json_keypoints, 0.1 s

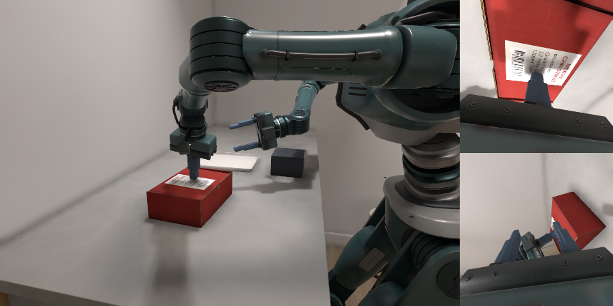R 436 -134 162, 88 42 -21, -19 -8 -98, 60. L 514 17 90, 11 -27 -95, 99 -8 14, 0. Base. Camera 223 740 362, 25 -93 -27, -97 -26 0
{"right": {"points": [330.3, -184.4, 187.3, 444.1, -131.1, 201.2, 428.7, -137.5, 123.3]}, "left": {"points": [500.8, 49.6, 205.0, 524.1, 15.8, 91.8, 504.4, 17.5, 89.0]}, "base": [0.0, 0.0, 0.000]}

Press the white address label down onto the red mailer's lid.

{"right": {"points": [330.5, -185.9, 187.8, 444.2, -132.5, 201.6, 428.8, -138.9, 123.7]}, "left": {"points": [500.9, 49.7, 196.6, 524.0, 15.9, 83.4, 504.3, 17.6, 80.6]}}
